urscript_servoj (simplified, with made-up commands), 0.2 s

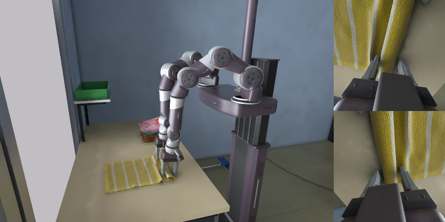R joints -22 68 30 81 3 -6 -71, 395 -58 20, 9 3 -100, 100 -1 9, 57. L joints -16 57 53 64 2 -1 -76, 401 91 19, 10 -3 -99, -99 1 -10, 54. Torso joints 889. Base. Camera 665 966 639, -26 -92 -30, -96 28 0
right: servoj([-0.3776, 1.1910, 0.5250, 1.4219, 0.0596, -0.0972, -1.2442])
right: rq_move(100)
left: servoj([-0.2803, 1.0020, 0.9328, 1.1157, 0.0280, -0.0165, -1.3253])
left: rq_move(108)
set_torso([0.889])
set_base([0.000, 0.000, 0.0000])

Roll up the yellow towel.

right: servoj([-0.3852, 1.1846, 0.5489, 1.4374, 0.0348, -0.1410, -1.2116])
right: rq_move(104)
left: servoj([-0.2869, 0.9369, 1.0866, 1.0104, 0.0287, -0.0069, -1.3193])
left: rq_move(117)
set_torso([0.891])
set_base([0.000, 0.000, 0.0002])
